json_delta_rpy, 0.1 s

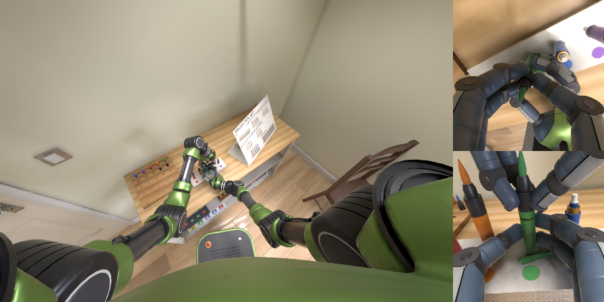R 544 49 66, 88 46 -10, 46 -89 0, 8, tips 0 -12 144, 12 12 145, -12 13 145. L 547 45 110, 3 16 -99, -9 -98 -16, 3, tips 0 11 145, 12 -8 145, -12 -11 147. Base. Camera 103 -10 939, 53 -8 -84, -15 -99 0

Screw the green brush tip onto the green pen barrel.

{"right": {"grip": 0.00}, "left": {"position": {"x": -1.0, "y": 0.6, "z": -0.1}, "rotation": {"roll": 0.0, "pitch": 0.4, "yaw": -11.2}, "grip": 0.00, "thumb": {"thumb_x": 0.0, "thumb_y": 1.4, "thumb_z": 0.6}, "index": {"index_x": 0.0, "index_y": -0.9, "index_z": 1.3}, "middle": {"middle_x": 0.0, "middle_y": -1.4, "middle_z": 0.9}}}
